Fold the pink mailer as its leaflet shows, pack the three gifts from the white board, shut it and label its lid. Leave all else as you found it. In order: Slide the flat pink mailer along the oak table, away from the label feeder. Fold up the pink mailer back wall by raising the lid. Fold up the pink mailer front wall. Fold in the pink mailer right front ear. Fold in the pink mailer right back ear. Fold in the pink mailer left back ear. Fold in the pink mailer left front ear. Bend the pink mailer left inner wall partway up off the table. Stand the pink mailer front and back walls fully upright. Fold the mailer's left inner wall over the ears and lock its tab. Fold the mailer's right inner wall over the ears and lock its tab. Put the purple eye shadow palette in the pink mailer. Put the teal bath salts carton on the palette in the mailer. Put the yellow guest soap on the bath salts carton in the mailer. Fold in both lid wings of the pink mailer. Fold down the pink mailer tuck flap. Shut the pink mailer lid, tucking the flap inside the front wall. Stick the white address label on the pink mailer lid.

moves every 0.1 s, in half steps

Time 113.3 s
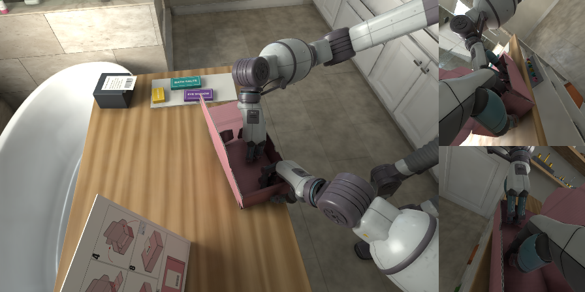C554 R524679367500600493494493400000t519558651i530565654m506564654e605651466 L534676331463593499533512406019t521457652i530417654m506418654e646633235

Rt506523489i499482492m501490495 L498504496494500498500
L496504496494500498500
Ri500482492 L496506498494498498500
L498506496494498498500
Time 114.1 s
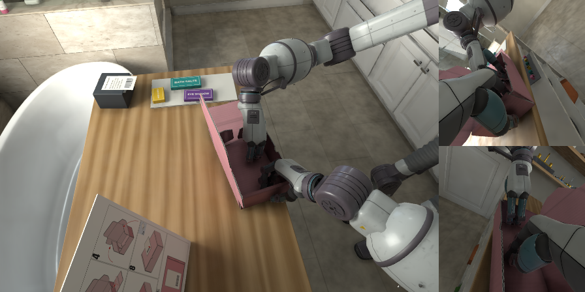C554 R524679367500600493494493400000t518558651i530564654m506564654e605651466 L534676332464593494533507406019t521457652i530417654m506419654e644633236

hold
L498506492
L501504490
L501504488
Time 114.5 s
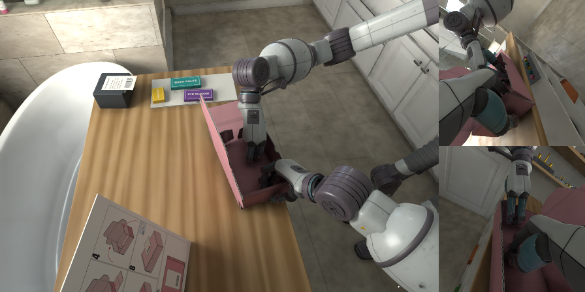C554 R524679367500600493494493400000t519559650i532563654m506564654e605651466 L534676331464593495533507406019t521457652i530417654m506418654e644633236

L501502486
L501502486
hold
hold
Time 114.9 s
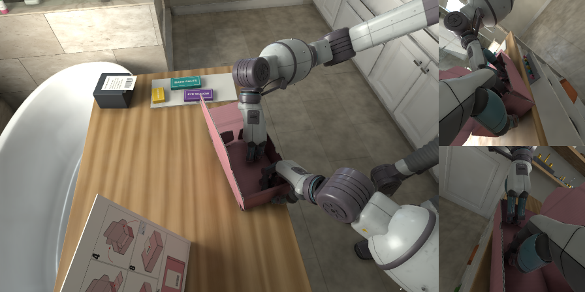C554 R524679367500600493494493400000t519559650i532563654m506565654e605651466 L534676330465593494533507406019t521457652i530417654m506419654e644632236

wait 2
Lt501487496i500509498m500507498
L498502498t500498500i500502500m500501500
L496502498t500501500i500499500m500499500
L496504500
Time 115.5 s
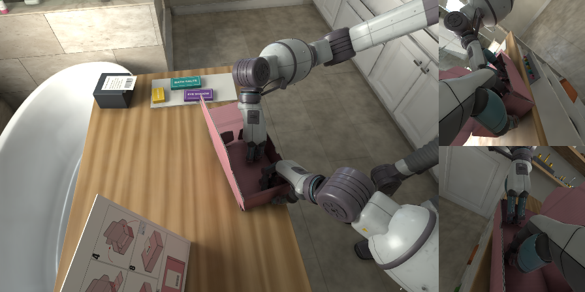C554 R524679367500600493494493400000t519559650i532563654m506564654e605651466 L534675330465593494533507406022t521459653i530416654m506417655e644632236

L496504500t500500499i500499499m500499499
L496504502
L496504502t500500499i500499500m500499500
L496502504
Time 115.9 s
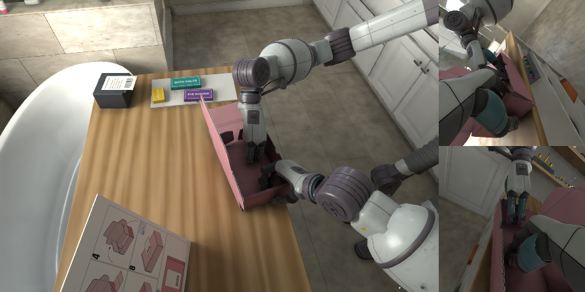C554 R524679367500600493494493400000t519559650i532563653m506564654e605651466 L534676331465593494533507406025t521461652i530414653m506416654e644633236

L496502502t500498500
Lt500503501i500497501m500499500
Lt501499500i500500501m500501500
Lt501495499i500503500m500502500
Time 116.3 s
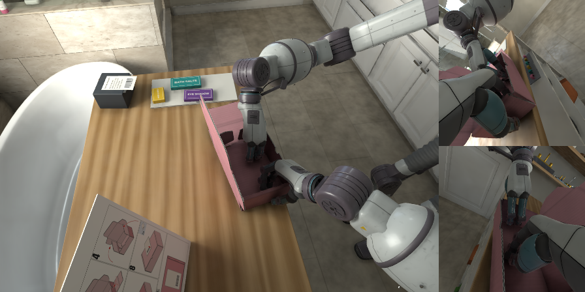C554 R524679367500600493494493400000t519559650i532563653m506564654e605651466 L534676331465593494533507406029t521463653i530412654m506415654e644633236

Lt501493498i500505499m500503499
hold
Lt500496500i500501500m500502500
Lt500498500m500501500
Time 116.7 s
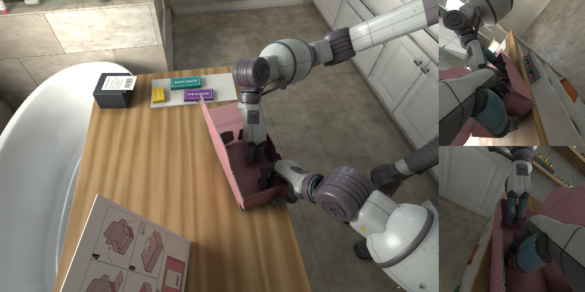C554 R524679367500600493494493400000t519559650i532563653m506564654e605651466 L534676331465593494533507406025t522461652i530414654m506417654e644633236

Lt500497500
L498502500t501488497i500506499m500504499
L498502496t502477492i500513496m500507497
L500502494t502473490i500516495m500509497
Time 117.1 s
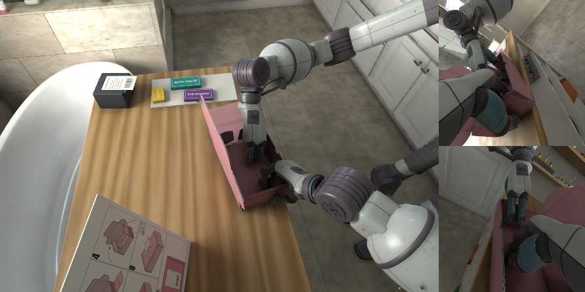C554 R524679367500600493494493400000t519559650i532563653m506564654e605651466 L534676330465593494534506406018t522457652i530418653m506419653e644632236

L500502496t502474490i500515496m501509497
L500500498m501509498
L500498498t502479492
L500498498t502478492i499513496m500509497
Li499514496m500510497
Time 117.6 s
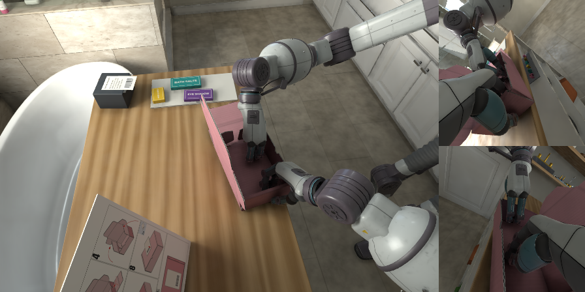C554 R524679367500600493494493400000t519559650i532563653m506564654e605651466 L534676329465593494533507406013t522454651i530420653m506420654e645632235

Lt502478492i499515496
hold
Lt503477491i500515495m500511496
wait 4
L500496498
hold
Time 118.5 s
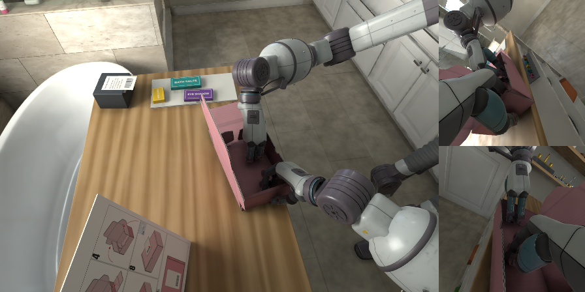C554 R524679367500600493494493400000t519559650i532563653m506564654e605651466 L534676329465593494533507406012t521453651i530420654m505421654e645632235

L500496498
hold
L500498498
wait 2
L500498496
L502498494
L502498492t502478491m501512495
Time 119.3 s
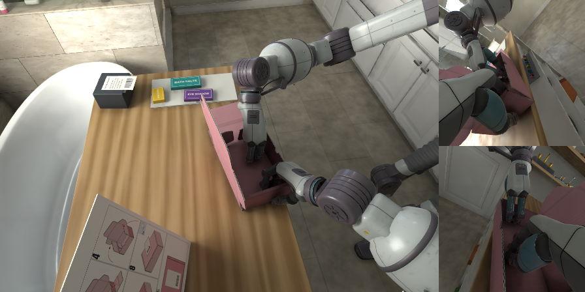C554 R524679367501600493494493400000t519559650i532563653m506565654e605651466 L534676329465593494533507406012t522452651i530420654m505420654e645632235

L502498492
L500498492
hold
hold
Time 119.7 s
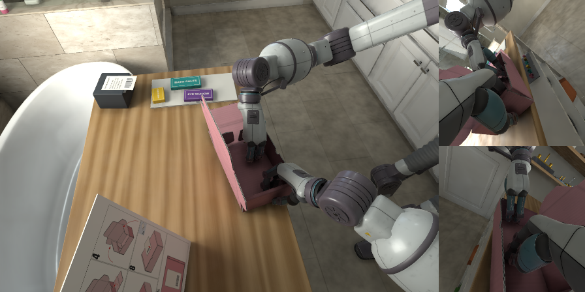C554 R524679367500600493494493400000t519559650i532563654m506565654e605651466 L535676328465593494533507406011t522452651i530420654m506420654e646632234

hold
L498498498500500500500
L498498496502500502500
L500496496506500502500
L500496496508500502500
L500496494510498503500
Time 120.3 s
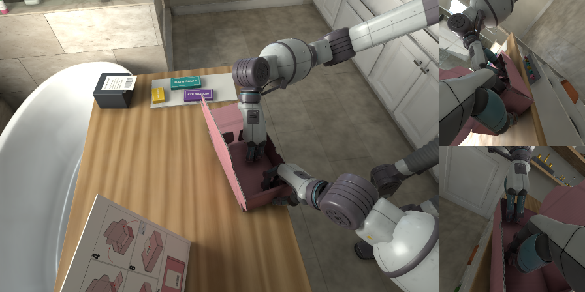C554 R524679367500600493494493400000t519559650i532563653m506565654e605651466 L535675328463593497533510406011t522452651i530420654m506420654e647632234

L500498494510498503500
L500498496510500503500
L498496496508500504500t502480492m500514494
L498496496508500504500
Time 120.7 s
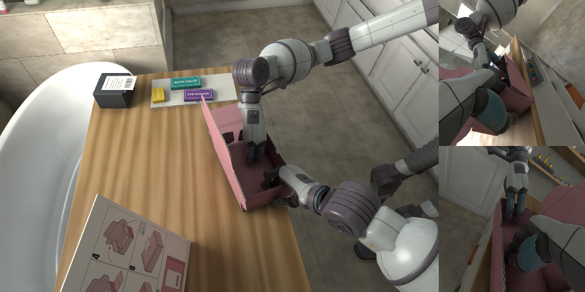C554 R524679367501600493494493400000t519559650i532563653m506564654e605651466 L535675328462592502532516407011t521452651i530420654m506420655e650633233

hold
hold
hold
L498498498500498500500t501490497i500508498m501507497
L498498500498498500500t501500500i500500501m500501500
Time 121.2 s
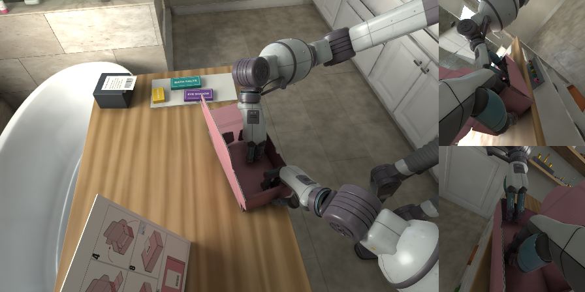C554 R524679367501600493494493400000t519559650i532563654m506565654e605651466 L535675328461592504532517407012t521452651i530420654m505420655e650633233

L498496502496500498500t500501500i500499500m500499500
L498496504494500498500
L496498504494500498500t499500499i500500499m500500499
L498502504494500498500m500500499
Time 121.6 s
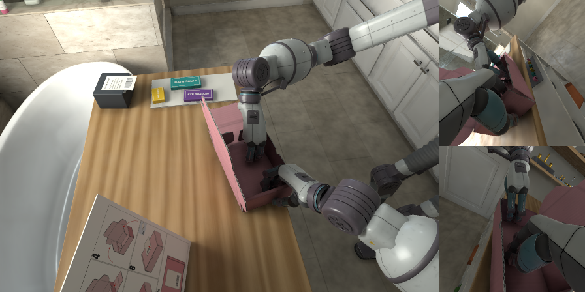C554 R524679367500600493494493400000t519559650i532563653m506565654e605651466 L534675328462593500533514406017t521455652i530417654m505418655e648633233

L498502502
hold
Lt500497499
Lt500506502i500498500m500504500
Lm500505500
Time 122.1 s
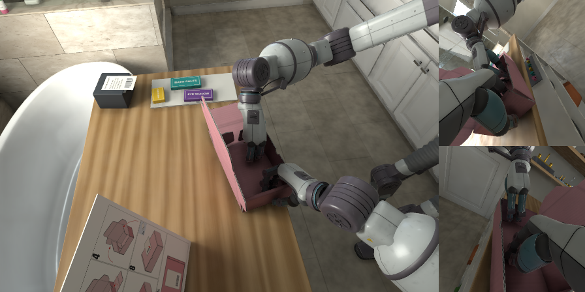C554 R524679367500600493494493400000t519559650i532563654m506565654e605651466 L534675329463593499533512406021t521458652i530416654m505418655e648633234

Lt501502501i500502500m500501500
Lt502488496i499510498m501504498
L498502500t503476491i499517495m501507496
Lt503475490i499517495m501509496
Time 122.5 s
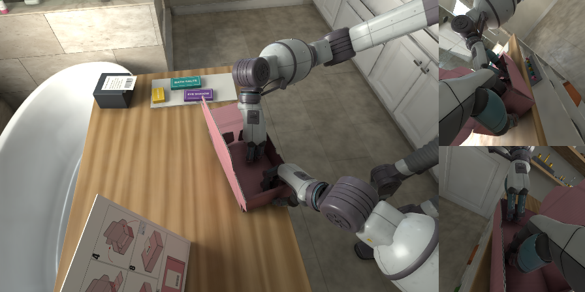C554 R524679367500600493494493400000t519559650i532563653m506564654e605651466 L534675328463593499533512406009t522453650i529424652m506423653e648633234

Lm500508497
Lt502481493
hold
R502514500 Lt502481493i500509497m500505499
Lt503480493i500510497m500506499
Lt503480492i500511497
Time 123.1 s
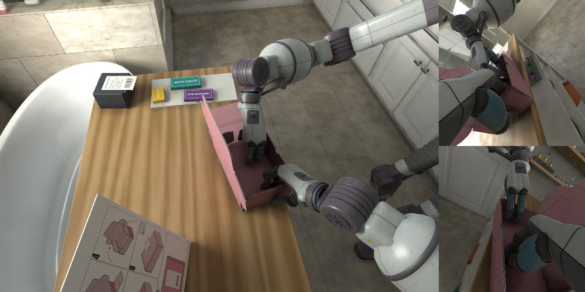C554 R524679367500600493494493400000t519559650i532563653m506564654e605651467 L535675328463593499533512406004t522450651i529426652m506425653e648633234

Lt503479492m500507498
L498498504500500500500t503478491i500513496m501508497
L498500506496500500500
R502512500 L498502506492500498500
R502504500 L498504506490500497500
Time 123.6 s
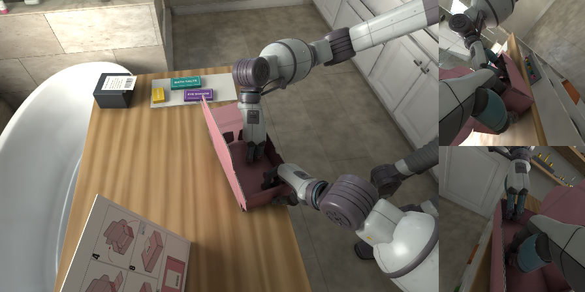C554 R524679367500600493494493400000t519559650i532563653m506564654e605651467 L534675328464593496533509406003t522450651i530427653m506426653e647632234

R502494500 L498506506492500498500
R502484500 L498506506494500498500
R500470498 L498506504
R498442494500496500500
